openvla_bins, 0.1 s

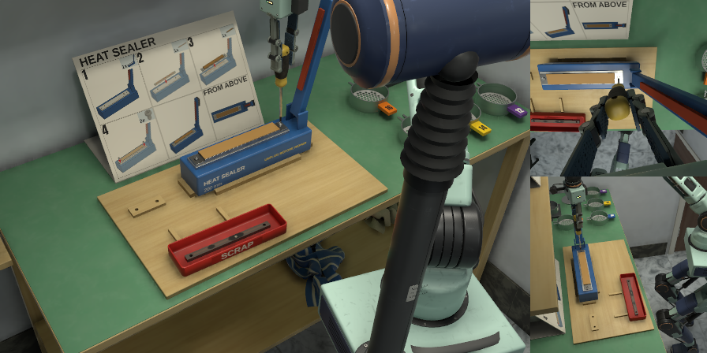R 39 -261 1464, -1 75 66, 67 -49 56, 31. Camera 1806, 2 -75 -66

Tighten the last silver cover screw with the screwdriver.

128 128 128 129 94 98 0
